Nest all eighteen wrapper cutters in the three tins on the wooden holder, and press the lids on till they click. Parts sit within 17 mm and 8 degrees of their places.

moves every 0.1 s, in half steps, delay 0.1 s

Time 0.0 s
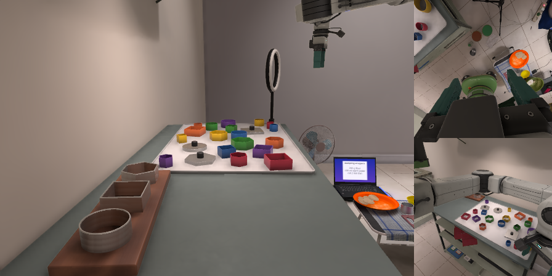C514 R629507599500600500551500586094e596455524

hold
R500504500
R500516500e500516500
R500532500e500532500
R500544500e500544500
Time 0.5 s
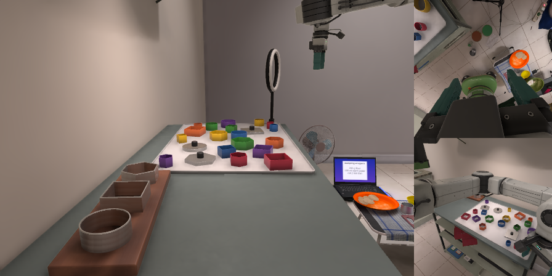C514 R629511599500600500551500586094e596458524

R500550500e502548499
R502544499e502542499
R500534500e500534500
R500532500e500534500
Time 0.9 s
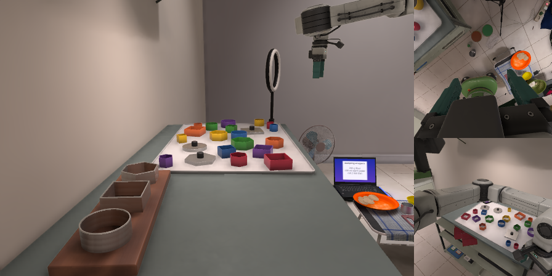C514 R629520599500600500551500586094e596467524

R500532500e500534500
R502532499e500532500
R502532499e500532500
R500530500e500532500
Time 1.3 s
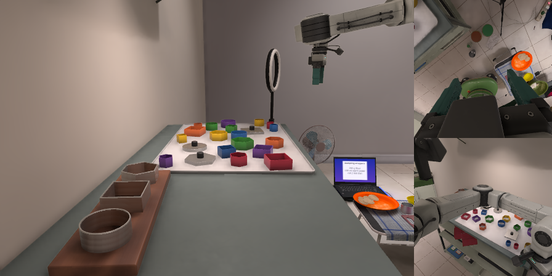C514 R629528599500600500551500586094e596474524

R500528500e498530501
R500518500e498524501
hold
hold
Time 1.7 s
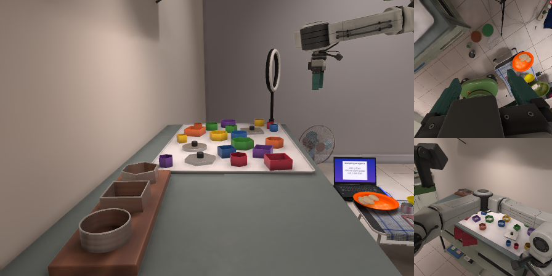C514 R629532599500600500551500586094e596479524

hold
hold
hold
B502502501
B506508503
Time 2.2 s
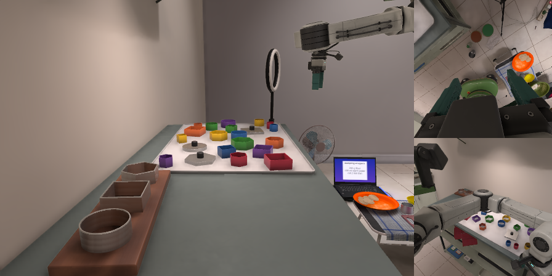C514 R629532599500600500551500586094e596479523

B511516507
B516524511
B521531513
B525537516
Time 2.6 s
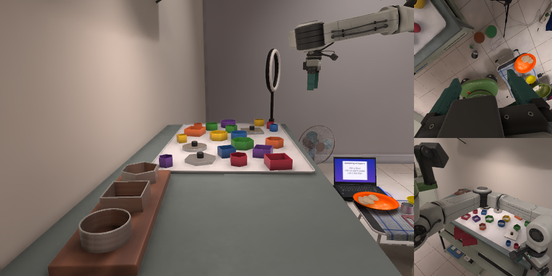C514 R617532591500600500548500588094e583479513

B529543518
B532547520
B534551522
B536553523
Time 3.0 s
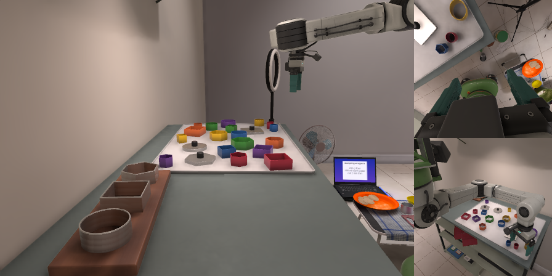C514 R589532573500600500543500590094e559479491

B536553523
B536553523
B534552522
B532549521
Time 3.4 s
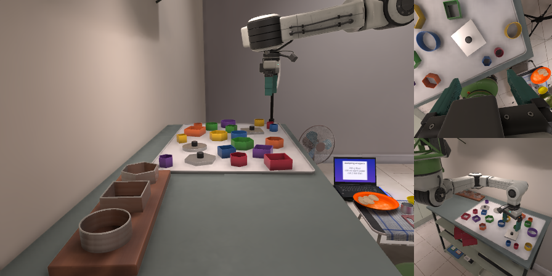C514 R557532548500600500537500593094e533479465

B530544519
B527538517
B523533515
B518526512
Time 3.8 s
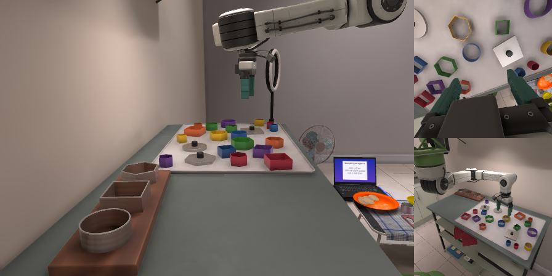C514 R532532526500600500531500595094e514479443

B513518508
B507510504
hold
hold
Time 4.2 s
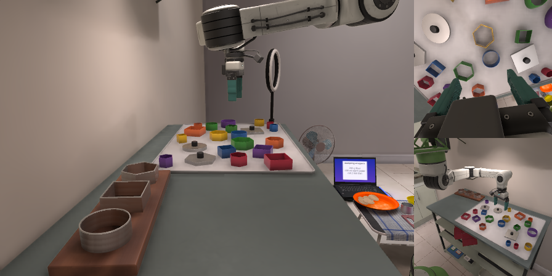C514 R524532518500600500529500596094e509479437

hold
hold
hold
R483508515500500500489
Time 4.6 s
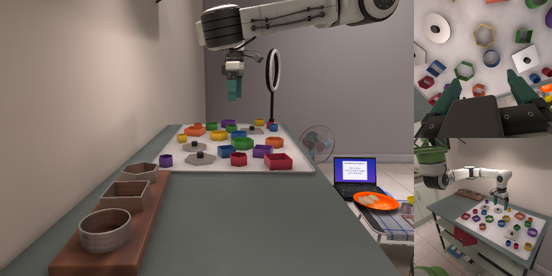C514 R524532518500600500529500596094e509479437

R464516529
R448524541
R439526549500502500500
R431530555e498506549
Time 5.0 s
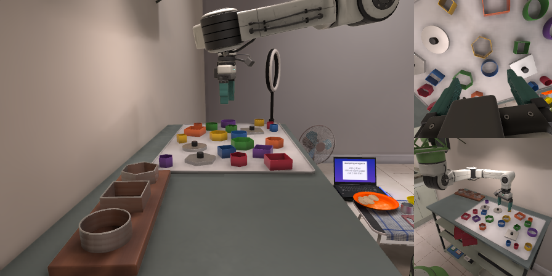C514 R514536526500600500530500595086e509481444

R427534559501502502500e499502557
R424534562501504502500e502504562
R424536562e504506568
R425540560501502502500
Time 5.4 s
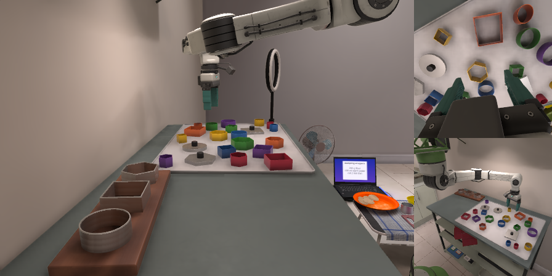C514 R498544539501600500532500595083e509482457

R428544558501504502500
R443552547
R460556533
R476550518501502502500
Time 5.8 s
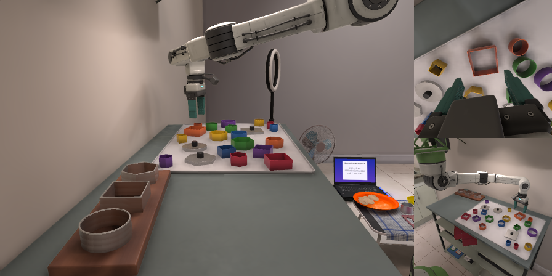C514 R486554548501600500534500594083e513486471

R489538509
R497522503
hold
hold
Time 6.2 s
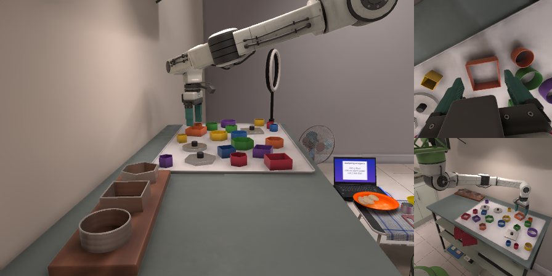C514 R484560550501600500534500594083e514488473

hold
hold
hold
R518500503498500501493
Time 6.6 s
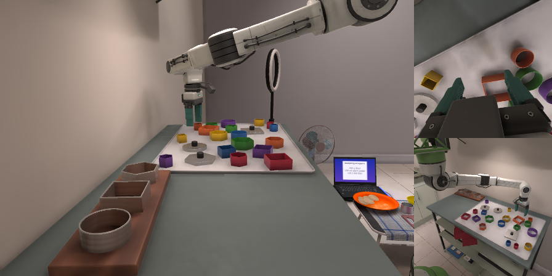C514 R484560550500600500534500594083e514488473

R539502505e499502493
R555504508e499504490
R556504506500498500500e499504490
R548504506e500504494
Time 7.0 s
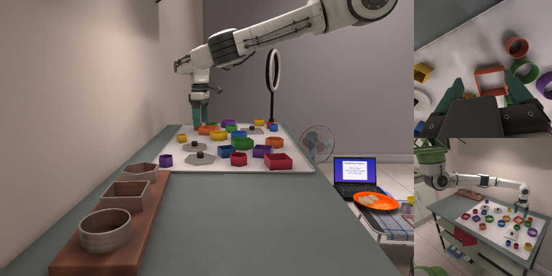C514 R494560551499600500534500594077e514489472

R534504505
R518502503
hold
hold
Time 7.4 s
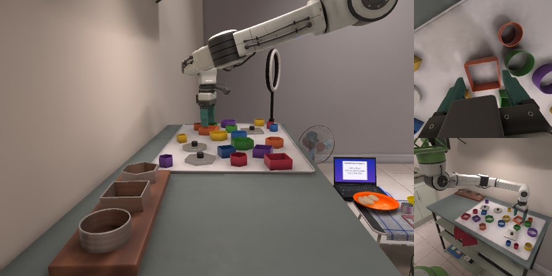C514 R499561552500600500534500594076e514490471

hold
R503510500
R504520502502498499500
R503522500
R500514500
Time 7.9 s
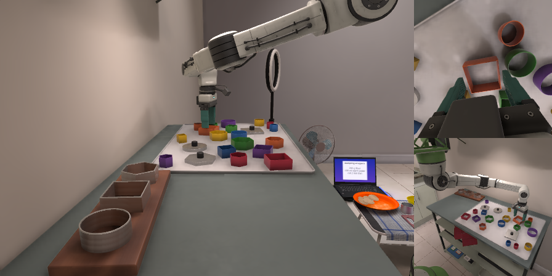C514 R499564552500600500533500594076e514492472

hold
R500502500
hold
hold
R500500500500500500489
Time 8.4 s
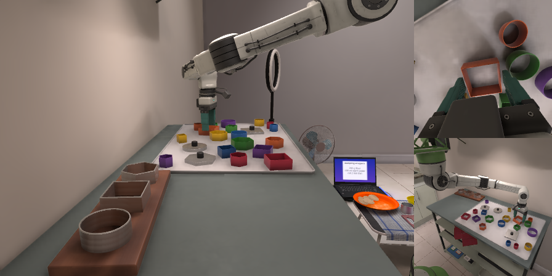C514 R499565552500600500533500594076e515492472

hold
hold
hold
hold
R502498499
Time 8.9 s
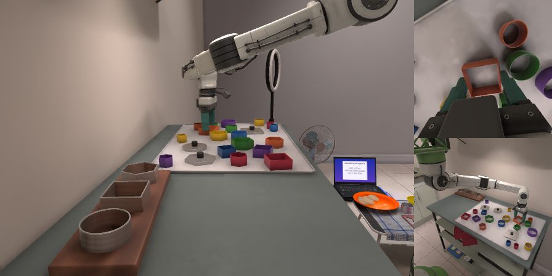C514 R499565552500600500533500594068e515492472

R502484499
R500460500500500500497
R498436494
R495422483500498500500e482456476
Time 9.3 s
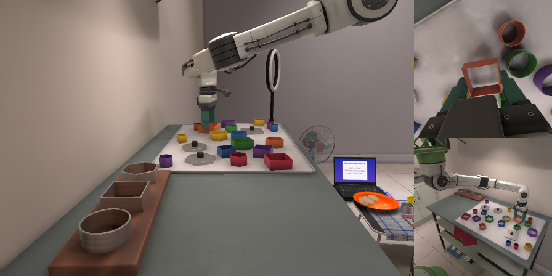C514 R499560552500600500533500594068e513489470

R490428455500496500500
R481448424500494500500
R474472401500494500500
R473490393499494498500e495498398
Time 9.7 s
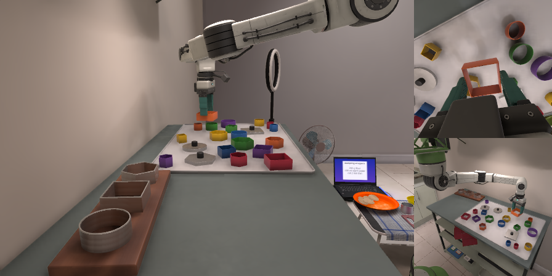C514 R496547540500600501530499596068e509484455

R473498391499494498500e501498401
R473498391500494500500e506498401
R471498392500494500500e512498402
R471498392499494498500e517500408
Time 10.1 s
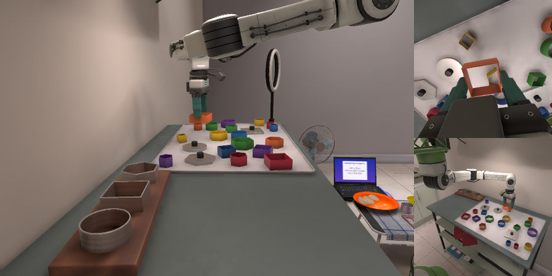C514 R490546517500600501525499597068e511483433

R473500391499494498500e521496409
R473500391500494500500
R471498392498494501500
R471498392498494501500
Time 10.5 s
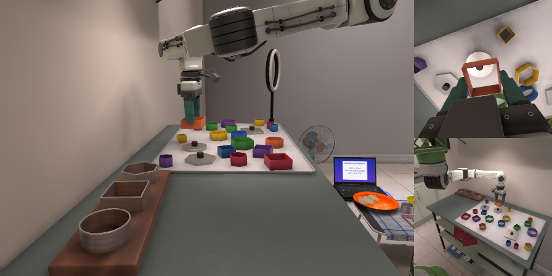C514 R484546493500600501521499598068e516483414

R471498392500494500500e535490424
R473498391500494500500
R473498391499494498500
R473498391499494498500
